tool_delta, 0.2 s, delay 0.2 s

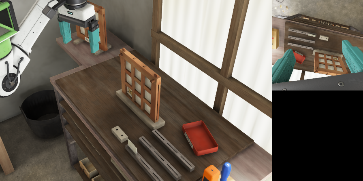R -168 498 818, 0 100 0, -86 0 51, 94. Base. Camera 1980, 0 64 77, 100 0 0

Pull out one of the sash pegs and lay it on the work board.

R444487530506495521460 B500500500
